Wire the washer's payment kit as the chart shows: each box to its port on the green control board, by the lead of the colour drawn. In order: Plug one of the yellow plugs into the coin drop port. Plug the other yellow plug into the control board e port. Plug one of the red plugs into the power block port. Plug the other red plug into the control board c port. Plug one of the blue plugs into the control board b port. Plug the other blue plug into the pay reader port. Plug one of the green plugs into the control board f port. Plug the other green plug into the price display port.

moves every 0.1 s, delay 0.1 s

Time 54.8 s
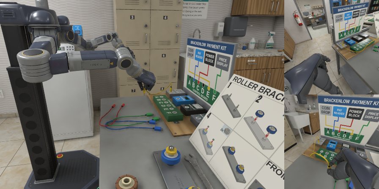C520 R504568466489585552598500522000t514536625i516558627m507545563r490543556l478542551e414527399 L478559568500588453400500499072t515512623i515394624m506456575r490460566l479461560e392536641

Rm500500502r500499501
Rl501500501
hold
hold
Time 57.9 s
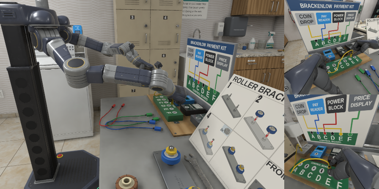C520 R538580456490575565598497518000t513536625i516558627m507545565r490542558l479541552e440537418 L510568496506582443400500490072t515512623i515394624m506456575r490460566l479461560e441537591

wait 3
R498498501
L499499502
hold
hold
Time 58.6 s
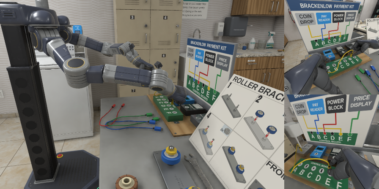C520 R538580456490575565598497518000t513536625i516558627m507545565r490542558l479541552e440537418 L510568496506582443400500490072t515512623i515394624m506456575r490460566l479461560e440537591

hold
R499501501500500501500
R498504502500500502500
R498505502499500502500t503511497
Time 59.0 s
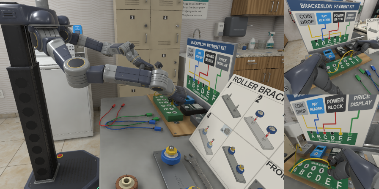C520 R538581456490575565598498518000t513536625i516558627m507545565r490542558l479541552e440537419 L510568496506582443400500490072t515512623i515394624m506456575r490460566l479461560e440537591

R498505502499499502500
R499504502
R499503501
R498503501
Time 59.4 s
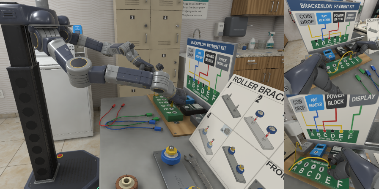C520 R538583456487575564598500519000t514536625i516558627m507545565r490542558l479541552e442537420 L510568496506582443400500490072t515512623i515394624m506456575r490460566l479461560e440537591

R498503501
hold
Rt501512496i502489497r500500499
Rt501514495i502487496m500500499l500500499
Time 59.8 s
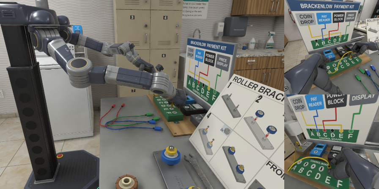C520 R538584456487575565598500519000t514536625i516558627m507545565r490542558l479541552e442538421 L510568496506582443400500490072t515512623i515394624m506456575r490460566l479461560e440537591

Rt501515495i502485495r500501498
Rt501515494i503483494m500500498
R498501500t502520492i504478492m500500499
R498503500501500501500t503526489i505474489
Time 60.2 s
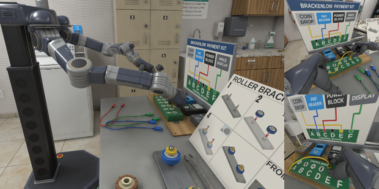C520 R538584456487575565598500519000t514537624i516558627m507545564r490543556l478541551e442538421 L510568496506582443400500490072t515512623i515394624m506456575r490460566l479461560e440537591

R498504500502500501500
R498505501502500500500
R498505500502500500500i505474489m500500499
R498503501
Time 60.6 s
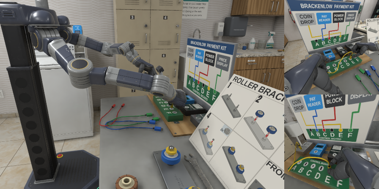C520 R538585456487573567598500519000t513537624i516558627m507545563r490543556l478541551e442539422 L510568496506582443400500490072t515512623i515394624m506456575r490460566l479461560e440537591

hold
hold
hold
Rt502514495i503485495
R498501500t500501500i500499500
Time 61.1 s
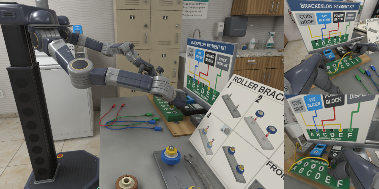C520 R538585456487573568598500519000t513537624i516558627m507545563r490543556l478541551e443539422 L510568496506582443400500490072t515512623i515394624m506456575r490460566l479461560e440537591

R498499501499501500500t500499500i500501500e499497497
R498498501499502499500t500498500i499502500
R498494501499504496500t500497499i499503499
R498491502500505494500t500494500i499507499m500500502r500499502l500499501
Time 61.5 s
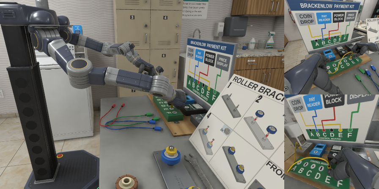C520 R538585456489573567598499517002t513535625i516560627m507545563r490543556l478541551e441539420 L510568496506582443400500490072t515512623i515394624m506456575r490460566l479461560e441537591

R498492502500503496500t501494500i499505499m500499505r500498503
Rt501497500i500502499m500499504r500497504l501498505
Rt501500500i500499499m500499507r500499506l500500504 L499500501
Ri500498500m500500504l500499503
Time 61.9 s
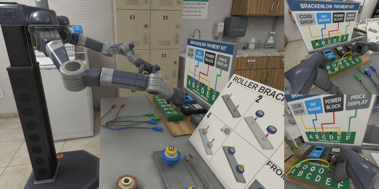C520 R538582456495574567599494513010t514529624i515565626m507544567r490541559l478540553e437540417 L510568496506582443400500490072t515512623i515394624m506456575r490460566l479461560e440537591

Rt501504500i501495500m499500506r500500505l500499504
R498499501t501505500
R498499502i501494500
Rt500504500i500495500
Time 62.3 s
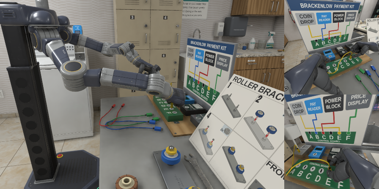C520 R538583457495574567599494513004t515533624i516561626m506543573r490540566l478539559e437540417 L510568496506582443400500490072t515512623i515394624m506456575r490460566l479461560e440537591

Rt500504500i500495500
Rt500500499
R498500501t500506498i501492497r500500499
R498502500t501513495i502486494m500500497r500500497l501501498
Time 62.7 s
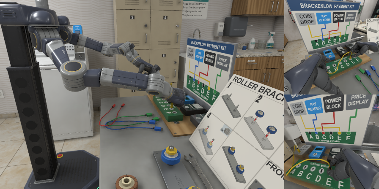C520 R538583457495574567599494513000t515535625i516557626m506543574r490540566l478539559e437540417 L510568496506582443400500490072t515512623i515394624m506456575r490460566l479461560e440537591

R498503499t502520493i503482492l501501497
R498503500t502521492i503482492m501500497r500500497
Rt501515495i502487494m501500497r500500497l501500498
Rt500508498i500492497m500500497r500500497l500500498
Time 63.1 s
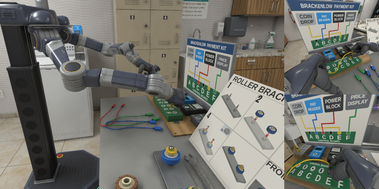C520 R538583456496574567599494513000t516537624i518554625m506543571r490540563l479540557e437540417 L510568496506582443400500490072t515512623i515394624m506456575r490460566l479461560e440537591

Rt499509497i497491496m500500497r500500497l500500498
Rt500507498i501493498r500501498l500501498
R499504500t499506498i501494498r500501500l500501500
R499506499m500500501
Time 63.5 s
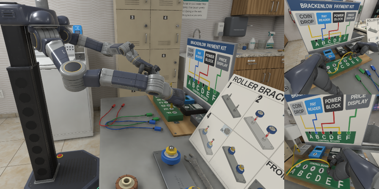C520 R538583457496574567599494513000t516536624i516554625m507544567r490540560l479540554e437540418 L510568496506582443400500490072t515512623i515394624m506456575r490460566l479461560e440537591

R499508500
R498510500
R498510500
hold
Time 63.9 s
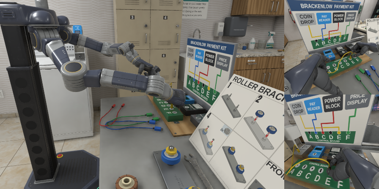C520 R538584456496573568599493513000t517536624i517555625m507544568r490541560l478541555e438541418 L510568496506582443400500490072t515512623i515394624m506456575r490460566l479461560e440537591

hold
R498505501499500500500
Rm500500501r500500501l501499501
Rt499507498
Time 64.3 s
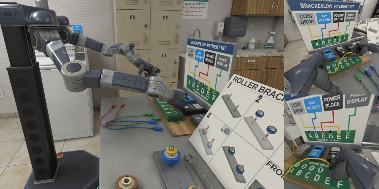C520 R538585456496574568599494513000t517535624i517554625m507544568r490541560l478541555e438541418 L510568496506582443400500490072t515512623i515394624m506456575r490460566l479461560e441537591

Rt498505499i500497499m500500502r500500502
R499503500t498498500i499504500m500500502r500500502l500500502
R499502500t498492500i498511500m500499503r500499503l500499504
R499501500t498491500i498512500m500499503r500499503
R499498501t499492500i499511500m500500502l500500502
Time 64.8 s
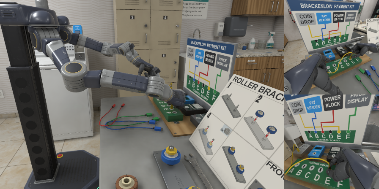C520 R538585456496574567599494513003t516532624i516559625m507543571r490541563l479539558e438541418 L510568496506582443400500490072t515512623i515394624m506456575r490460566l479461560e441537591

Rt500497500i500504500m500501502r500500501
hold
R498497500
R499494497
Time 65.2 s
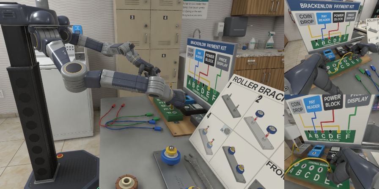C520 R538585456496574567599494513015t515526624i515568625m507544574r490540565l479539559e438541418 L510568496506582443400500490072t515512623i515394624m506456575r490460566l479461560e440537591

R500490493
R500485489
R499480486
R499474487e502484494
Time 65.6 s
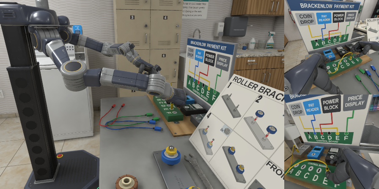C520 R539581453496574567599494513015t515526624i515568625m507544574r490540566l479539560e438539417 L510568496506582443400500490072t515512623i515394624m506456575r490460566l479461560e440537591

R499468490e503482494
R496465497e500484493 L497498505
R492466504499499500500e496484491 L494498511
R484474517498498500500e490488488 L489497522501501500500
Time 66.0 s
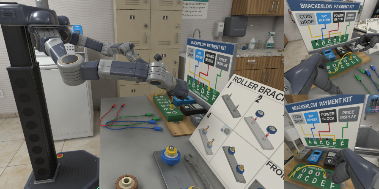C520 R538568448496574567599494513015t515526624i515568625m507544574r490540566l479539560e437533414 L510568497506582443400500490072t515512623i515394624m506456575r490460566l479461560e440537592

R475482530497497500500e485492486 L483494534
R467490540495496500500e484494487 L478493544502501500500e482501539
R463494546495495500500e485493489 L476492550503502500500e477499543
R462496548495495500500e489491491 L475492552503502501500e473499542
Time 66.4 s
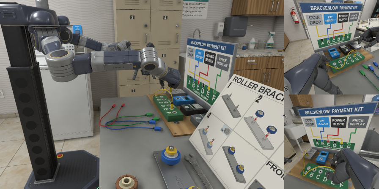C520 R529560460493577563598495517015t515526624i515568625m507544574r490540566l479539560e430528407 L504566510505583445400501491072t515512623i515394624m506456575r490460566l479461560e435538605

R462497548495495500500e494487493 L475493552503502501500e470499540
R462497548495495500500e499483496 L475492552503503501500e466498539
R462497548495495500500e503480499 L475492552502503501500e463497536
R461497549495495500500e508477502 L475492552502502500500e460497533
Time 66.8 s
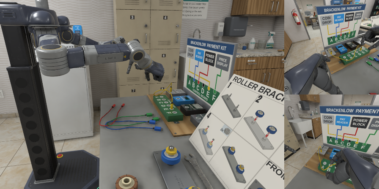C520 R513560481489582556597497525015t515526624i515568625m507544574r490540566l479539560e426522404 L494563533503585448400500494072t515512623i515394624m506456575r490460566l479461560e422538623

R461497549495495500500e513474506 L475492552503502500500e458496530
R463497546495495500500e517473510 L475492550503502501500e458496525
R466497543495496500500e519474513 L477492547503502501500e460496520
R473498534497497500500e517481513 L482494537e468497514
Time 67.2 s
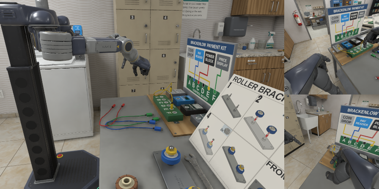C520 R497559501485586548595499532015t515526624i515568625m507544574r490540566l479539560e431510406 L483560556502587451400501497072t515512623i515394624m506456575r490460566l479461560e404536636

R481498523498498499500 L488496525501502500500
R490499511499499500500 L494498512
R496500503 L497499504
hold
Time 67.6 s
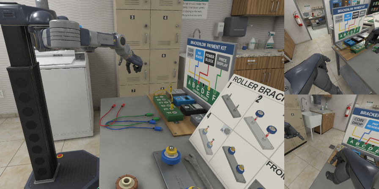C520 R488558512484588544594500535015t515526624i515568625m507544574r490540566l479539560e437504410 L478558568501588453400501499072t515512623i515394624m506456575r490460566l479461560e393536641

hold
R499499500
hold
hold
R500500499 L500500499
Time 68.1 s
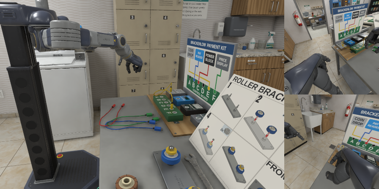C520 R488558512484588544594500535015t515526624i515568625m507544574r490540566l479539560e437504410 L478558568501588453400500499072t515512623i515394624m506456575r490460566l479461560e393536641

hold
hold
hold
B500499500
B500494502
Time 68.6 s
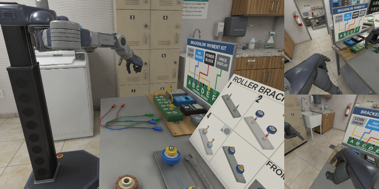C520 R489558512483588544594500535015t515526624i515568625m507544574r490540566l479539560e437505410 L478558568501588453400500499072t515512623i515394624m506456575r490460566l479461560e393536641

B500486504
B499476507
B499467509
B499459511
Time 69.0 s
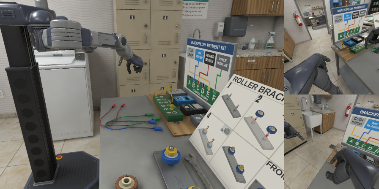C520 R490558509483588544593500536015t515526624i515568625m507544574r490540566l479539560e439505405 L478559565501588452400500498072t515512623i515394624m506456575r490460566l479461560e392536635

B500452513
B500446515
B500441517
B499437518
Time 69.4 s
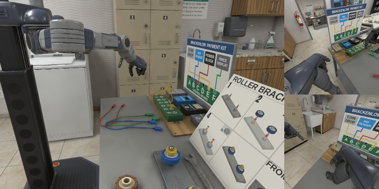C520 R494558493481588543592500540015t515526624i515568625m507544574r490540566l479539560e447505388 L480558548503588453400500494072t515512623i515394624m506456575r490460566l479461560e392536616

B499434518
B499433518
B500433519
B500434519
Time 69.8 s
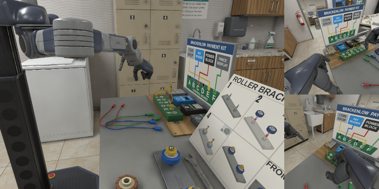C520 R500558472479588542589500545015t515526624i515568625m507544574r490540566l479539560e460504365 L484558527506588453401500489072t515512623i515394624m506456575r490460566l479461560e391536590

B500437518
B499441516
B499445515
B499451514
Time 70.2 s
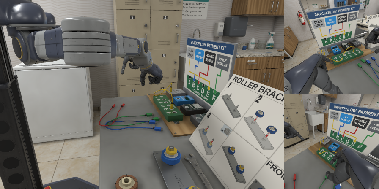C520 R508559452477588541587500550015t515526624i515568625m507544574r490540566l479539560e473505343 L489558506508588454401500483072t515512623i515394624m506456575r490460566l479461560e393536564

B500458512
B500466509
B500474507
B499484505
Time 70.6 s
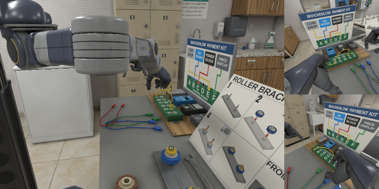C520 R514558439475588540585500553015t515526624i515568625m507544574r490540566l479539560e483505329 L492558491510588454402500480072t515512623i515394624m506456575r490460566l479461560e394536546

B499493503
L497499502500500500500
hold
hold
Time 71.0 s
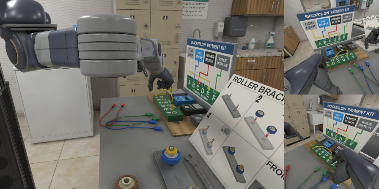C520 R515558436475588540584500554015t515526624i515568625m507544574r490540566l479539560e485504326 L493558489510588454402500478072t515512623i515394624m506456575r490460566l479461560e394536542

L500500498
hold
hold
hold
